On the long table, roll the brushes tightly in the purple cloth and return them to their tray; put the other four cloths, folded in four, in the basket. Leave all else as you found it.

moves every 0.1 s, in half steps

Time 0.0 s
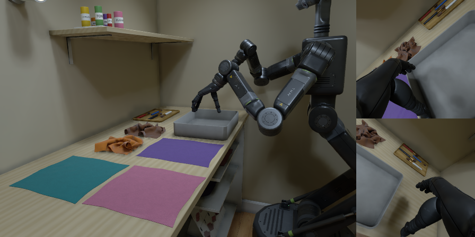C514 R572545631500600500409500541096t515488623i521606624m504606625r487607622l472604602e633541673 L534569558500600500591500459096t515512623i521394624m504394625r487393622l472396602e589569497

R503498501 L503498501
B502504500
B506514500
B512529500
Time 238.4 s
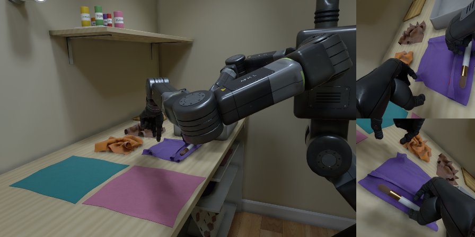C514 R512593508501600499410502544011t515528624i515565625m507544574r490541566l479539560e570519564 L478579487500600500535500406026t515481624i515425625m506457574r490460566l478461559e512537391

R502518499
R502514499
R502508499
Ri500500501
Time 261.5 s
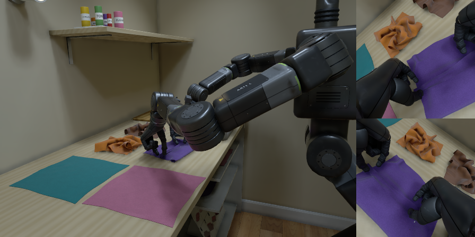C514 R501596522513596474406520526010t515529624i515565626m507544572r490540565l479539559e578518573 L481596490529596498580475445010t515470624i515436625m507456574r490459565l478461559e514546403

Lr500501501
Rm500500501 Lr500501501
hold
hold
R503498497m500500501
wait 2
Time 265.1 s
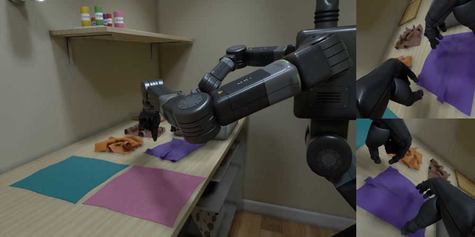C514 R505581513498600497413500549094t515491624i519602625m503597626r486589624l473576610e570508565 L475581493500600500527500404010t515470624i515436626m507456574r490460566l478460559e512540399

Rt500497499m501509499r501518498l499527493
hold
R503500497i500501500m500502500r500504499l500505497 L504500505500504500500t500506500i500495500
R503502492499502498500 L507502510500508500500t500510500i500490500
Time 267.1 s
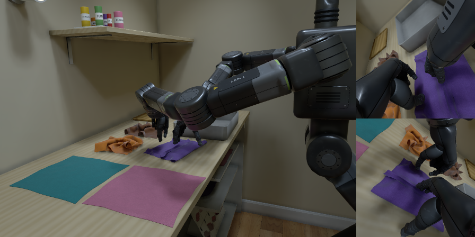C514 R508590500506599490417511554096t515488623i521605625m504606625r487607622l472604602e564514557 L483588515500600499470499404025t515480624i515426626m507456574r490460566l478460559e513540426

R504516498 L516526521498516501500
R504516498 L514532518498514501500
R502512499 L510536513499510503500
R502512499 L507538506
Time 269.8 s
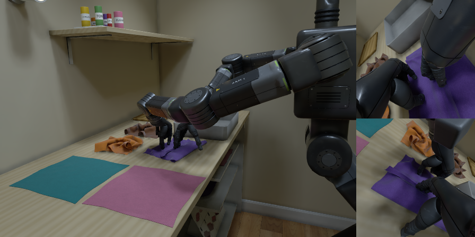C514 R508595500506599489417511554096t515488623i521605625m504606625r487607622l472604602e564518557 L485598518500600499461499408025t515480624i515426625m507456574r490460566l478460559e517542435

hold
hold
hold
hold
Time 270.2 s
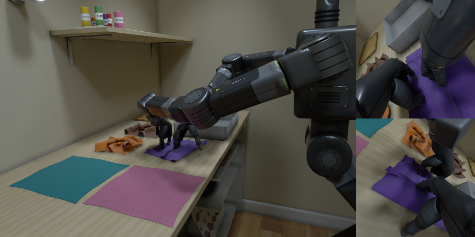C514 R508595500506599489417511554096t515488623i521605625m504606625r487607622l472604602e564518557 L485598518500600499461499408025t515480624i515426625m507456574r490460566l478460559e517542435

Li500497500
Li500497501
hold
hold
hold
hold
Li500497500
hold
hold
Li499497500
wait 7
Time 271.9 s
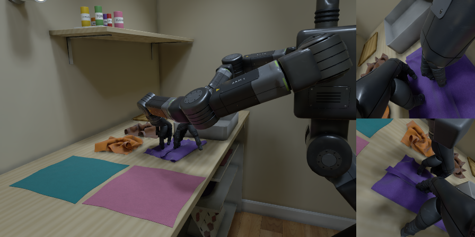C514 R508595500506599489417511554096t515488623i521605625m504606625r487607622l472604602e564518557 L485598518500600499461499408025t515480624i515426625m507456574r490460566l478460559e517542435

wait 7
R502500499 L500502500
R504502498 L498502501
R506502498 L497502503
R506502498 L495502504
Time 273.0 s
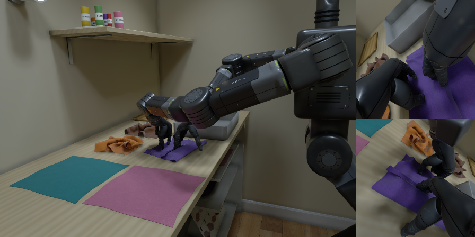C514 R509595500506599489417511554096t515488623i521605625m504606625r487607622l472604602e564518557 L485598519500600499461499408025t515480624i515425625m507456574r490460566l478460559e517542436

R506500498 L494502502
R507500497 L494502502
R507498497 L494502502
R508498494 L493502503
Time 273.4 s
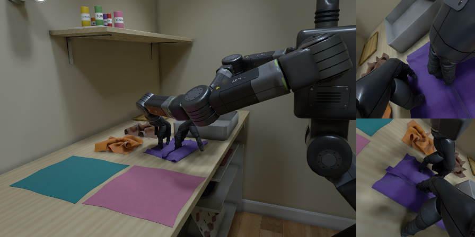C514 R510595499506599490417511554096t515488623i521605624m504607625r487607622l472604602e564518557 L483598520500600499461499408025t515480624i515425625m507456574r490460566l478460559e517540439

R508498494 L493502503
R508498494 L493502503
R507498497 L493502503
R507500497 L493502503
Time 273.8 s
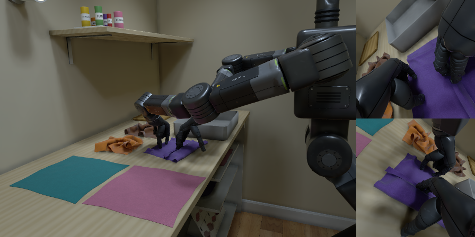C514 R511595499506599490416511554096t515488623i521605624m504607625r487607622l472604602e564519557 L482598521500600499461499408025t515480624i515425625m507456574r490460566l478460559e518539442

R505500496 L493502503i499498501
R505498496 L494502501i499499501
R505498496 L494504501
R506498498m500498501 L494504501
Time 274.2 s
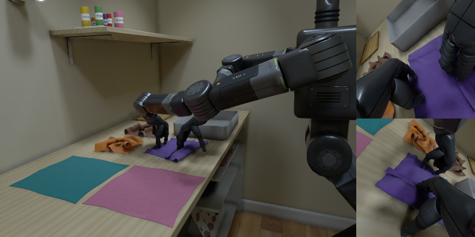C514 R512595498506599490417511554096t515488623i521605624m504607625r487607622l472604602e564519556 L481598521500600499461499408025t515480624i515425626m507456574r490460566l478460559e519537445

R504500498
Li499498500
hold
hold
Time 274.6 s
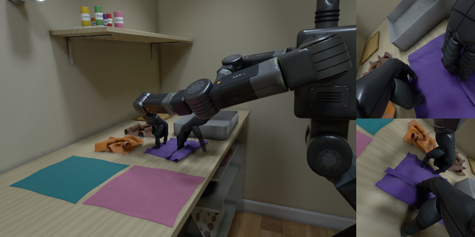C514 R512595498506599490417510554096t515488623i521605624m504607625r487607622l472604602e564519556 L480598522500600499461499408025t515480624i515426626m507456574r490460566l478460559e519537446

Li499498499
Rm500497500
hold
hold
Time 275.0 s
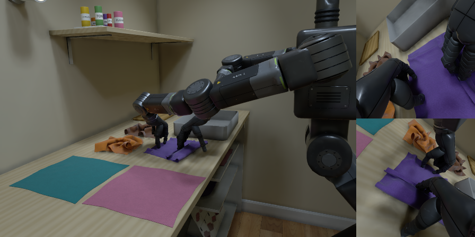C514 R512595498506599490416510554096t515488623i521605624m504606625r487607622l472604602e564519556 L480598522500600499461499408025t515480624i515425625m507456574r490460566l478460559e519537446

hold
Lt500497500i500501501
R502498499 Lt501493499i501506500m500501498r500499498l501500498
Lt501492499i501507500m500500497r500500497
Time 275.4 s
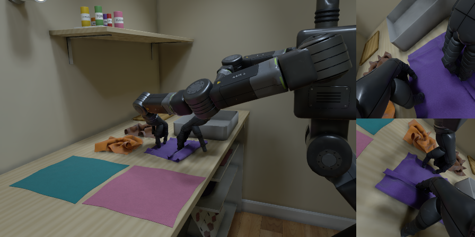C514 R512595498506599490416511554096t515488623i521605625m504606625r487607622l472604602e564519556 L480598522500600499461499408019t515476624i516427625m507456573r490460565l479460558e519537446

Lm500500497r500500497l501500497
Lt499506501i499498501m500500502r500500502l500501502
Lt499508501i499495500r500500502l500500502
Lr500500502l500500502
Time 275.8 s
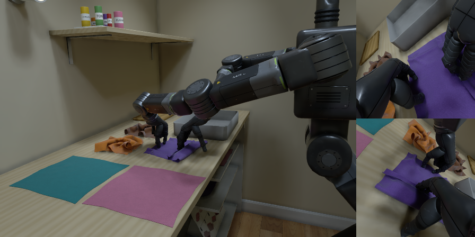C514 R512595498506599490416511554096t515488623i521605625m504606625r487607622l472604602e564519556 L480598522500600499461499408021t515478624i516429625m507457573r490460565l479461559e519537446

Rm499499501 Li499495500
Li499495501
Li499495501
hold
Li498494501
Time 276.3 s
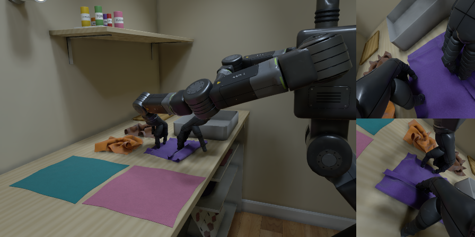C514 R512595498506599490416511554096t515488623i521605625m503606626r487607622l472604602e564519556 L480598521500600499461499408024t515481624i515427625m507456574r490460566l479461559e519537446

Rm500498500
Li499494501
hold
Rm501499500
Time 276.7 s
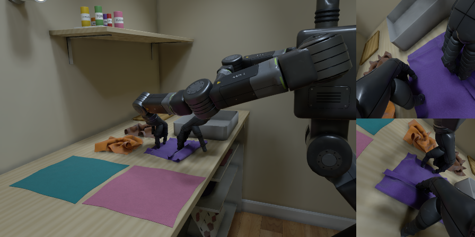C514 R512595498506599490416511554096t515488623i521605625m504606625r487607622l472604602e564519556 L480598521500600499461499408024t515481624i515427625m507456574r490460566l479461559e519537446

Li499494500
hold
hold
Li499494501
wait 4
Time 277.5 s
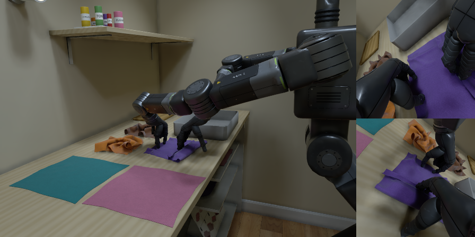C514 R512595498506599490417511554096t515488623i521605625m504606625r487607622l472604602e564519556 L480598521500600499461499408025t515481624i515426625m507456574r490460566l479461559e519537446

Rm499499501
hold
hold
Rm500498500
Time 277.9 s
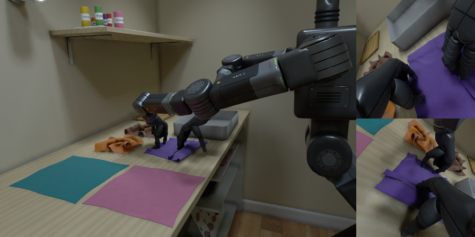C514 R512595498506599490416511554096t515488623i521605625m504607626r487607622l472604602e564519556 L480598521500600499461499408025t515481624i515426626m507456574r490460566l479461559e519537446

hold
hold
hold
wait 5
Rm500498500
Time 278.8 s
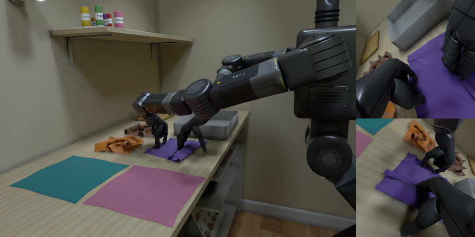C514 R512595498506599490416511554096t515488623i521605625m504606625r487607622l472604602e564519556 L480598521500600499461499408025t515481624i515426626m507456574r490460566l479461559e519537446

hold
Li499495500
hold
hold
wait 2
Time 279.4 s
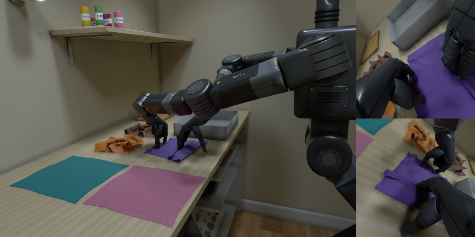C514 R512595498506599490416511554096t515488623i521605625m504606625r487607622l472604602e564519556 L480598521500600499461499408025t515481624i515426625m507456574r490460566l479461559e519537446

hold
hold
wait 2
Rm501499500
hold
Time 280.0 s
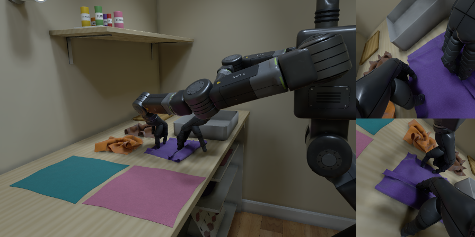C514 R512595498506599490416511554096t515488623i521605625m504606625r487607622l472604602e564519556 L480598521500600499461499408025t515481624i515426625m507456574r490460566l479461559e519537446

hold
hold
hold
Rm499499501
hold
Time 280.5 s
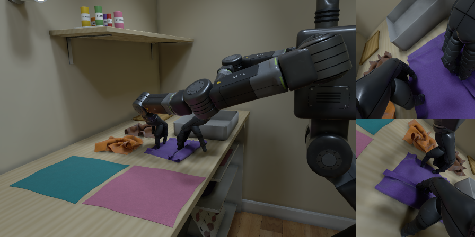C514 R512595498506599490417511554096t515488623i521605625m504607625r487607622l472604602e564519556 L480598521500600499461499408025t515481624i515426625m507456574r490460566l479461559e519537446

Li500495501
hold
hold
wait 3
Rm500498500
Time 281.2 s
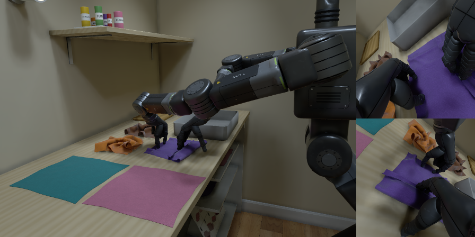C514 R512595498506599490416511554096t515488623i521605625m504607626r487607622l472604602e564519556 L480598521500600499461499408025t515481624i515426626m507456574r490460566l479461559e519537446

hold
hold
Li499496501
hold
Li499495500
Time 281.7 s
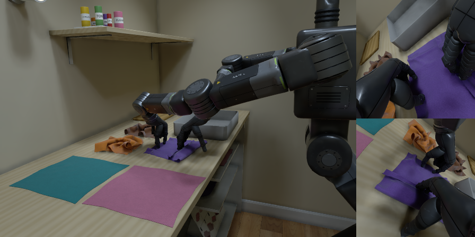C514 R512595498506599490416511554096t515488623i521605625m504606625r487607622l472604602e564519556 L480598522500600499461499408025t515481624i515426626m507456574r490460566l479461559e519537446

hold
Li499495500
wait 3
R504500498
R507500497m500499500
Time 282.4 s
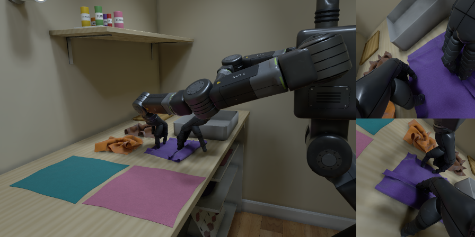C514 R512595498506599490416510554096t515488623i521605625m504606625r487607622l472604602e564519556 L480598521500600499461499408025t515481624i515426625m507456574r490460566l479461559e519537446

R509500496
R509498496500498500500e497492497
R509500496e497494499
R511500495500498500500 L502504499
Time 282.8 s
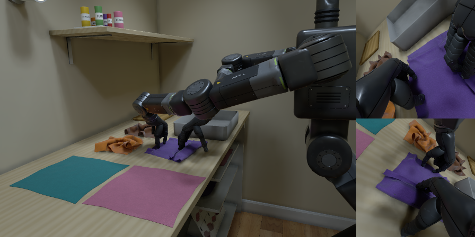C514 R513595497506599490416510553096t515488623i521605624m504608625r487608621l472604602e564518556 L480598522500600499461499408025t515481624i515426625m507456574r490460566l479461559e519537445

R513500494m500497501
R513500494499498498500m500496501
R511500495r500499500
R511502495499498498500m500495501
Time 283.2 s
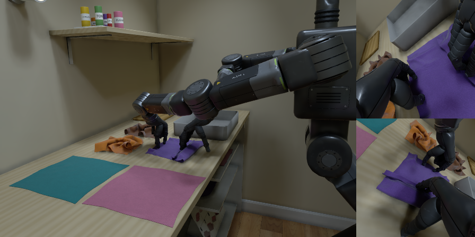C514 R515595496506599490415510552096t515488623i521605624m504609625r487608621l472604602e564518556 L480598522500600499461499408025t515481624i515426625m507456574r490460566l479461559e519537445

R511502495m500494501r500498501
R513502494499498498500
R513502494i500501499m500493501
hold
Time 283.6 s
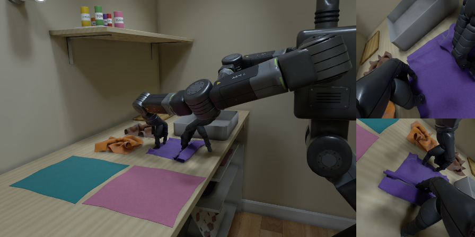C514 R517595496505599491415509551096t515488623i521605625m504607624r488607622l472604602e564518557 L480598521500600499461499408025t515481624i515426625m507456574r490460566l479461559e519537446

Rm500494502r500499500
Rm499495502
R506506499i500504499r500501500
R506506499m499496502
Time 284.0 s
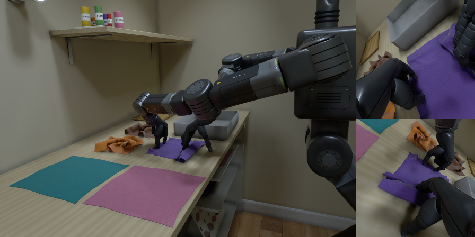C514 R517595495505599491415509551096t515488623i521603625m504605625r488606622l472604602e564518557 L480598521500600499461499408025t515481624i515426625m507456574r490460566l479461559e519537446

hold
hold
Ri500499500
hold
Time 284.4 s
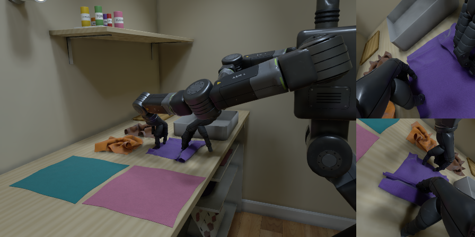C514 R517594495505599491415509551096t515488623i521606624m504606625r488607622l472604602e564518557 L480598521500600499461499408025t515481624i515426625m507456574r490460566l479461559e519537446

hold
hold
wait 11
Rm499496501
hold
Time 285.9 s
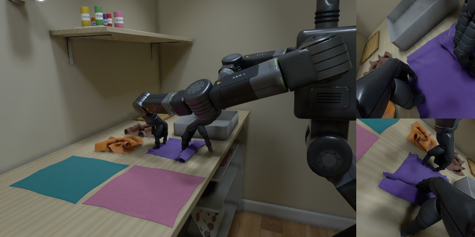C514 R517594495505599491415509551096t515488623i521606624m504606625r488607622l472604602e564518557 L480598521500600499461499408025t515481624i515426625m507456574r490460566l479461559e519537446

hold
hold
hold
Rm499496502
hold
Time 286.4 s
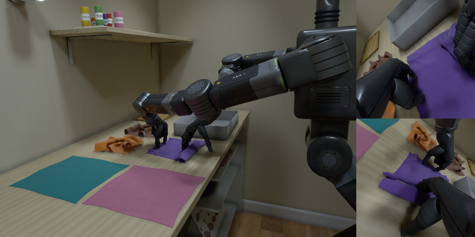C514 R517594495505599491415509551096t515488623i521606624m504606625r488607622l472604602e564518557 L480598521500600499461499408025t515481624i515426625m507456574r490460566l479461559e519537446

hold
hold
hold
hold
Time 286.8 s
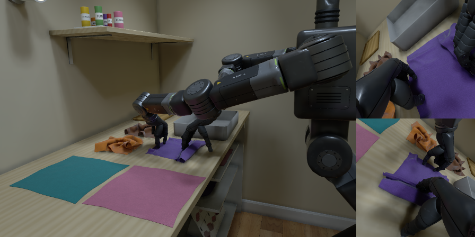C514 R517594495505599491414509551096t515488623i521606624m504607625r488607622l472604602e564518557 L480598521500600499461499408025t515481624i515426625m507456574r490460566l479461559e519537446

hold
Rm499495501
hold
hold
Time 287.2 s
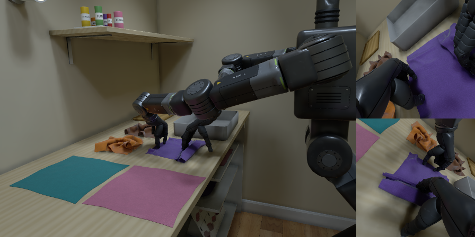C514 R517594495505599491414509551096t515488623i521606624m504606625r488607622l472604602e564518557 L480598521500600499461499408025t515481624i515426625m507456574r490460566l479461559e519537446

hold
hold
hold
Rm499496501
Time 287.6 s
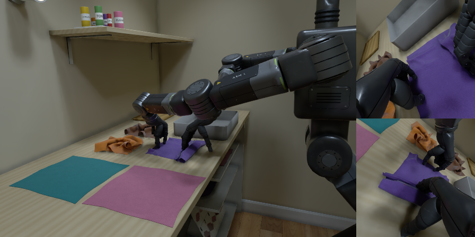C514 R517595495505599491414509551096t515488623i521606624m504606625r488607622l472604602e564518557 L480598521500600499461499408025t515481624i515426625m507456574r490460566l479461559e519537446

hold
hold
Rm500497501
hold
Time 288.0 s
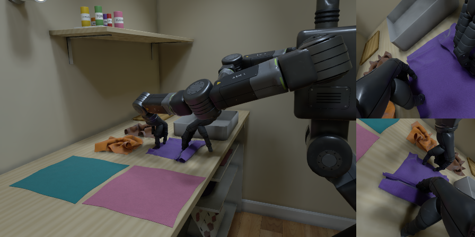C514 R517595495505599491415509551096t515488623i521606624m504606625r488607622l472604602e564518557 L480598521500600499461499408025t515481624i515426625m507456574r490460566l479461559e519537446

Rm500497502
hold
Li500495501
hold
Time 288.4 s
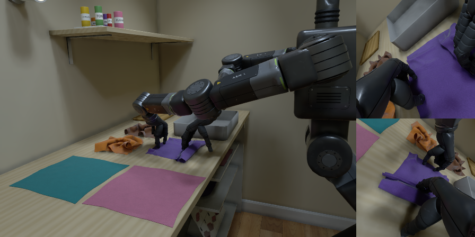C514 R517595495505599491415509551096t515488623i521606624m504607625r488607622l472604602e564518557 L480598521500600499461499408025t515481624i515426625m507456574r490460566l479461559e519537446

Rm499495501
L502506499
hold
hold
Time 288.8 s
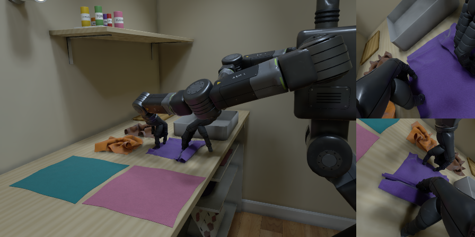C514 R517595495505599491415509551096t515488623i521606624m504606625r488607622l472604602e564518557 L480598521500600499461499408025t515481624i515426626m507456574r490460566l479461559e519537446

Li499495500
hold
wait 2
Rm498496501
hold
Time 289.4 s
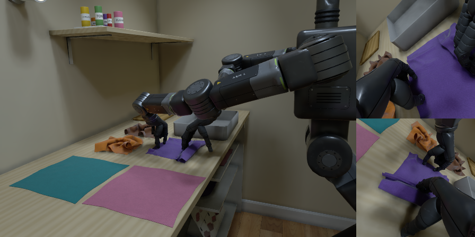C514 R517595495505599491414509551096t515488623i521606624m504606625r488607622l472604602e564518557 L480598521500600499461499408025t515481624i515426625m507456574r490460566l479461559e519537446

hold
Rm499496502
Li498495501
hold
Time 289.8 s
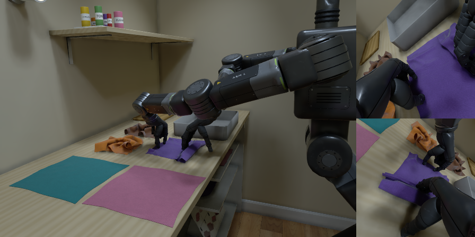C514 R517595495505599491414509551096t515488623i521606624m504607625r488607622l472604602e564518557 L480598521500600499461499408025t515481624i515426625m507456574r490460566l479461559e519537446

hold
hold
Li499495500
hold
